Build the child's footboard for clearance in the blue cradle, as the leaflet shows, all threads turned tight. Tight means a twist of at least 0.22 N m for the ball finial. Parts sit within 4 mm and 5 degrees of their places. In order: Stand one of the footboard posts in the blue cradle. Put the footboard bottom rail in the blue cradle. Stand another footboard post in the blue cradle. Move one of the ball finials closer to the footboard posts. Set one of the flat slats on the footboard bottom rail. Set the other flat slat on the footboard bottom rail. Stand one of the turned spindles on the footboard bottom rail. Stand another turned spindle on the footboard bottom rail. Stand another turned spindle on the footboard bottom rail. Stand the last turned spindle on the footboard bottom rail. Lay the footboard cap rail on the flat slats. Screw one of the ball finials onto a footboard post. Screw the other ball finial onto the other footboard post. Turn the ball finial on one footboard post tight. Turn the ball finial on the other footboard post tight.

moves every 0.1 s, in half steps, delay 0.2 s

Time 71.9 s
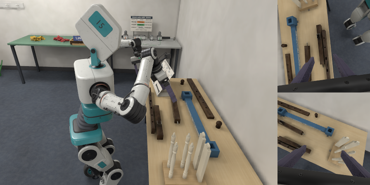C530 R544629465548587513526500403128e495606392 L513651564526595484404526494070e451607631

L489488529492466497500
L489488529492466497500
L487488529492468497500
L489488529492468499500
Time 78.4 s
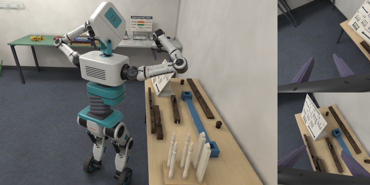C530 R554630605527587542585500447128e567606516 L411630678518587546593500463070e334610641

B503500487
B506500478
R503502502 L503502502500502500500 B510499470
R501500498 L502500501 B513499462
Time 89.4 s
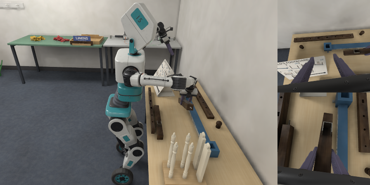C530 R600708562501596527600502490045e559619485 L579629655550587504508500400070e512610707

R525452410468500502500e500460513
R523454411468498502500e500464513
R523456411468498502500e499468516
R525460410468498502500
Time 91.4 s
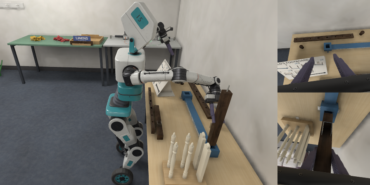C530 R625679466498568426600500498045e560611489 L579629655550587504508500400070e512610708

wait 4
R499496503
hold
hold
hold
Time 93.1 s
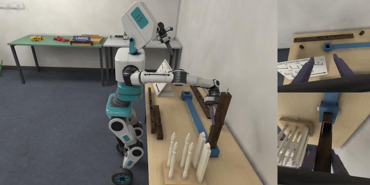C530 R625683466499567426600500499045e560614488 L579629655550587504508500400070e512609708

R500508500
R500508500
R498508501
R499508503
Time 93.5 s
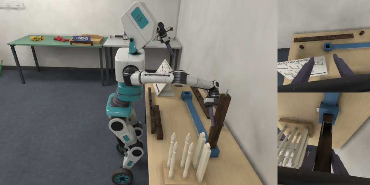C530 R625685466499567426600500499045e561616489 L579629655550587504508500400070e512610708

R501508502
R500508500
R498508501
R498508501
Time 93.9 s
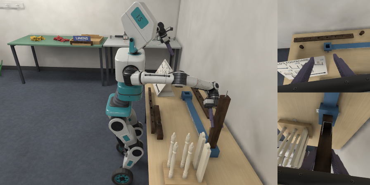C530 R626688466499567426600500498045e561617489 L579629655550587504508500400070e512610708

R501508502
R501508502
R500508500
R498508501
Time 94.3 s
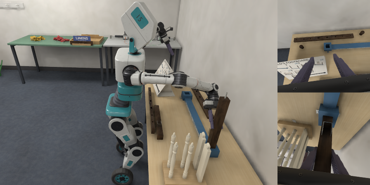C530 R626690466499567426600500499045e561618489 L579629655550587504508500400070e512610708

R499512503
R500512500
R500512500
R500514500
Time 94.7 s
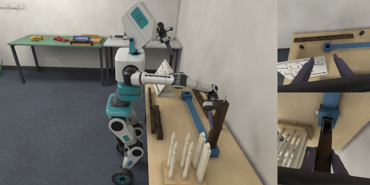C530 R625692467499567425600500499045e561620490 L579629655550587504508500400070e512609708

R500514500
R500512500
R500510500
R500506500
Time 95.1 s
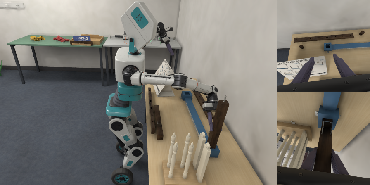C530 R625695466499567425600500499045e562621490 L579629655550587504508500400070e512610708

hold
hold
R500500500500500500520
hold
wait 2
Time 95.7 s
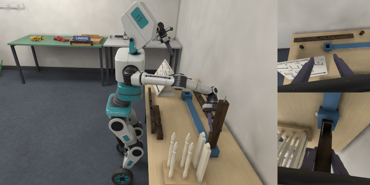C530 R625696466499567425600500499045e562622490 L579629655550587504508500400070e512610708

hold
hold
R500498500
R500492509
R500480522
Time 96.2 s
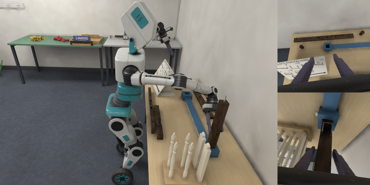C530 R625696466499567425600500499065e562622490 L579629655550587504508500400070e512610708

R500464542
R498454556
R493454563503500501500
R483464566507500501500
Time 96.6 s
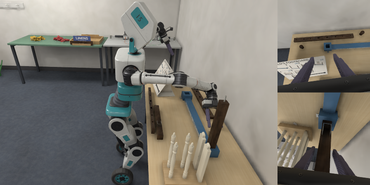C530 R625690473499567425600500499065e562620492 L579629655550587504508500400070e512610708

R468484571513498500500
R454502574519498502500
R445516575521498503500
R439524576526500503500
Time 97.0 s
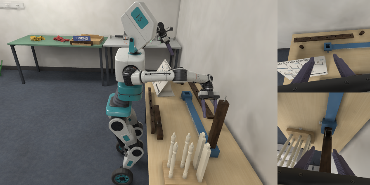C530 R620684489500572431600500500065e562614494 L579629655550587504508500400070e512609708

R437528575529500504500
R437528573527500505500
R436530574526500503500
R436532574528500502500
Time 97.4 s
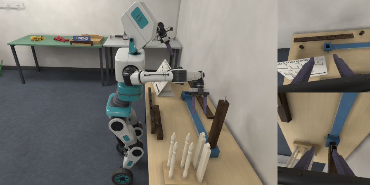C530 R607689506500584446600501502065e560612489 L579629655550587504508500400070e512610708

R436532574530500503500
R435534576531500505500
R436534578530500503500e494512483
R438532574530500503500
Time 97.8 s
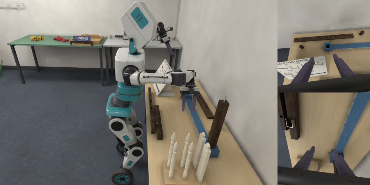C530 R593696522499593464600502503065e558614483 L579629655550587504508500400070e512610708

R441530571529500504500
R442530568528502502500
R442530568530502501500
R439528572530502503500
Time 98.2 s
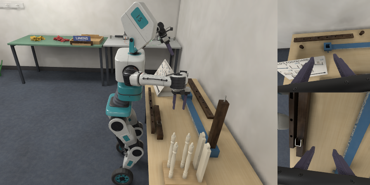C530 R579703539498599485600503504065e557617480 L579629655550587504508500400070e512610708

R437528573531502500500
R437528575531502500500
R435526576531502500500
R433524577533502499500e498536501
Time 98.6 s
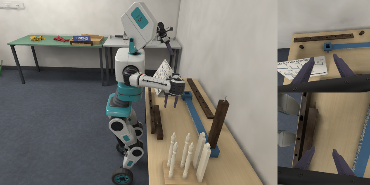C530 R565709555497600508600502503065e556624477 L579629655550587504508500400070e512610708

R433524577533502499500
R433524577531502500500
R435526576531504500500
R437524575530504499500
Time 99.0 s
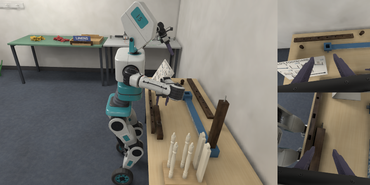C530 R551715572498595532600501502065e556632477 L579629655550587504508500400070e512609708

R441526571528502498500
R450528567524502499500
R464528553517502498500
R478526537511500499500e493544521
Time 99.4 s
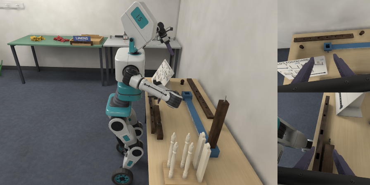C530 R537721589500586551600501500065e555648481 L579629655550587504508500400070e512609708

R490520520506500499500e497522512
R500512509
hold
hold
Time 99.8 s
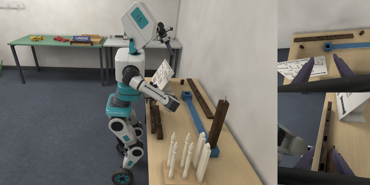C530 R533725596501582557600500499065e554658486 L579629655550587504508500400070e512610708

hold
hold
hold
R502502499
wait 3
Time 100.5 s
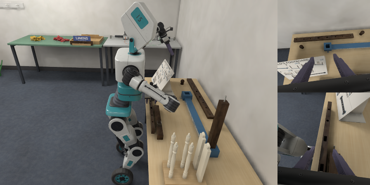C530 R533726596501582557600500499065e554659486 L579629655550587504508500400070e512610708

R500500500500500500481
hold
hold
hold
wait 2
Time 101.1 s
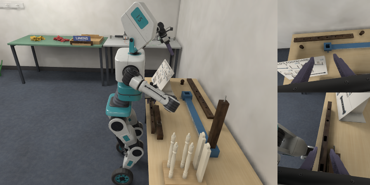C530 R533726596501582557600500499046e554659486 L579629655550587504508500400070e512610708

R501502502
R502508508
R501520520
R501534529
R501546535
R502552537
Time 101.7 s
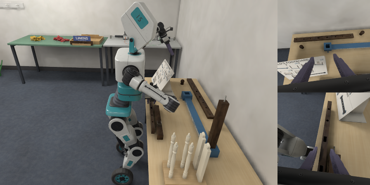C530 R533728598501582557600500499046e554661488 L579629655550587504508500400070e512610708

R500546531
R501534524
R500520513
hold
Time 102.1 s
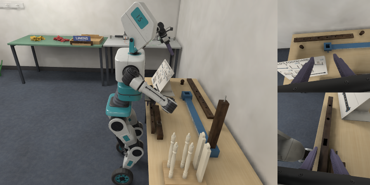C530 R534739606501582557600500499046e552668496 L579629655550587504508500400070e512610708

hold
R500500500
hold
R500500500500500500460
R500500500500500500460e504494505
R500500500500500500460
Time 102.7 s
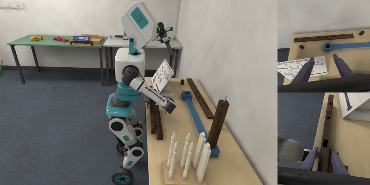C530 R534741608501582557600500499046e552670498 L579629655550587504508500400070e512610708

hold
R502500499500500500473
hold
hold
